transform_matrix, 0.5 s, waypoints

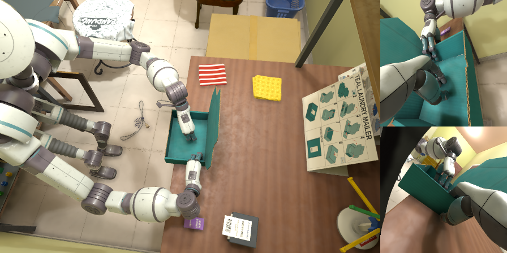R 809 -160 783, 16 42 -90, -2 91 42, 28, tips 21 52 153, 30 101 155, 6 101 156. L 744 14 784, 9 3 -100, -49 87 -2, 21, tips 21 -38 152, 30 -81 154, 6 -78 154. Base. Camera 849 -446 1881, -8 41 -91, 99 12 -3
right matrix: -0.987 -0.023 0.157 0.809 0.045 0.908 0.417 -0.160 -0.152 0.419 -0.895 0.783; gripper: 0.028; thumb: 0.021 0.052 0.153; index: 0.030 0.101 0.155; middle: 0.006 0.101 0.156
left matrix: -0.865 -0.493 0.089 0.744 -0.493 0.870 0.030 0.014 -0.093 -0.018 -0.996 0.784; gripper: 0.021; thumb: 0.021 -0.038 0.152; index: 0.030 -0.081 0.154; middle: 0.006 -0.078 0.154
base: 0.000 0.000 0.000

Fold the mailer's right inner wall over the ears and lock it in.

right matrix: -0.986 -0.019 0.164 0.812 0.052 0.907 0.419 -0.162 -0.156 0.422 -0.893 0.781; gripper: 0.006; thumb: 0.025 0.079 0.139; index: 0.030 0.078 0.151; middle: 0.006 0.086 0.151
left matrix: -0.866 -0.494 0.080 0.744 -0.492 0.870 0.046 0.016 -0.092 0.000 -0.996 0.769; gripper: 0.018; thumb: 0.022 -0.039 0.152; index: 0.030 -0.077 0.154; middle: 0.006 -0.079 0.154
